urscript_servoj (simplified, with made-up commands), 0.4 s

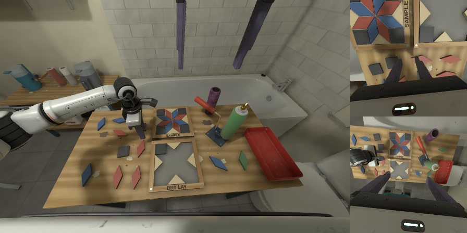R joints 136 19 -107 81 -47 98 -123, 432 -84 430, 0 0 -100, 0 -100 0, 128. L joints 68 37 -78 98 -107 91 -20, 461 161 69, -1 -1 -100, -98 -18 1, 46. Torso joints 379. Base. Head 0 50. Camera 147 0 563, 64 0 -77, 0 -100 0
right: servoj([2.3781, 0.3360, -1.8723, 1.4070, -0.8290, 1.7042, -2.1382])
right: rq_move(0)
left: servoj([1.1920, 0.6405, -1.3688, 1.7066, -1.8637, 1.5796, -0.3563])
left: rq_move(164)
set_torso([0.379])
set_base([0.000, 0.000, 0.0000])
set_head([-0.0016, 0.8722])

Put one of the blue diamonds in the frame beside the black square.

left: servoj([1.2117, 0.7100, -1.3384, 1.4632, -1.8360, 1.5356, -0.5647])
set_head([-0.0007, 0.8699])
